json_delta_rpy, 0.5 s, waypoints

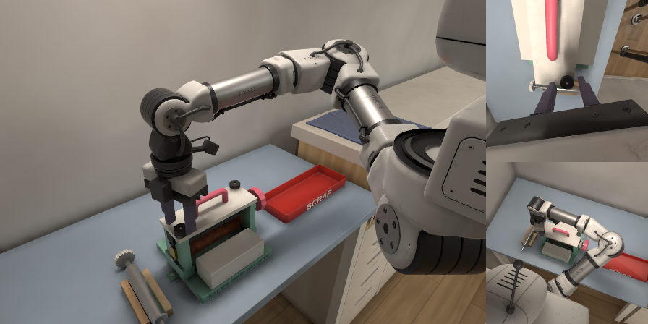R 596 158 163, 0 1 -100, -96 -30 0, 42. Base. Camera 182 360 555, 65 -57 -50, -66 -75 0

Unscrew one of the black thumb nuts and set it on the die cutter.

{"arm": {"position": {"x": 0.7, "y": 0.9, "z": -13.9}, "rotation": {"roll": 0.0, "pitch": 0.0, "yaw": -2.6}}, "base": {"forward": -0.2, "left": 0.0, "turn_left": 0.0}}
